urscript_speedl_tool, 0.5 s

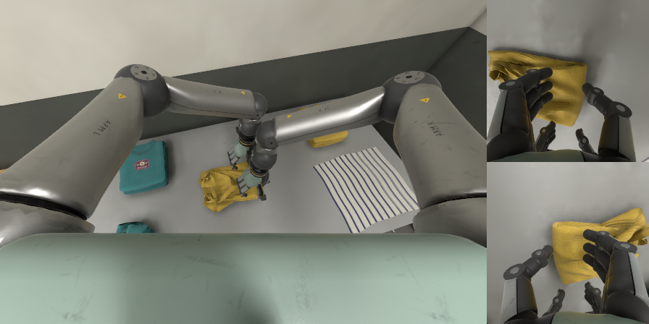R 34 673 263, -11 99 -3, -96 -12 -26, 47, tips 0 -33 145, 23 32 146, 0 32 146, -23 32 146. L -6 674 386, -12 99 -3, 96 12 27, 47, tips 0 32 145, 23 -32 147, 0 -32 147, -23 -32 147. Base. Head 0 60. Camera 1548, 0 87 49, 100 0 0

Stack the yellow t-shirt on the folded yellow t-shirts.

speedl(in_tool([0.001, -0.025, 0.064, -0.04, 0.00, 0.00]), a=5) # right
rq_move(160) # right
set_thumb([0.000, -0.003, 0.001]) # right
set_index([0.000, 0.000, 0.000]) # right
set_middle([0.000, -0.002, 0.000]) # right
set_ring([0.000, 0.000, 0.000]) # right
speedl(in_tool([0.000, 0.026, 0.064, 0.03, 0.00, 0.00]), a=5) # left
rq_move(160) # left
set_thumb([0.000, 0.004, 0.000]) # left
set_index([0.000, 0.000, 0.000]) # left
set_middle([0.000, 0.000, 0.000]) # left
set_ring([0.000, 0.000, 0.000]) # left
set_base([0.000, 0.000, 0.000])
set_head([0.00, 0.00])
